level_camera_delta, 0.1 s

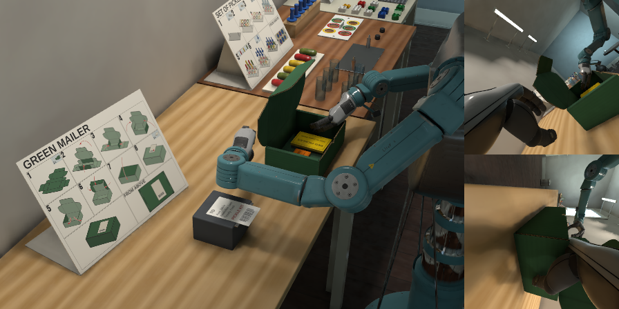R 256 1025 1691, -71 64 30, -45 -8 -89, 3, tips 12 35 124, 22 52 125, 4 55 125. L 40 933 1416, 10 75 65, -12 66 -74, 40, tips 15 -19 125, 21 -74 125, 4 -74 125. Base. Camera 1912, 0 55 83, 100 0 0

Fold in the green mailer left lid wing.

R501515501501499499497t506529487i497481490m501491495 L509507521498498501496t500500499i500502500m500502500 B500500500
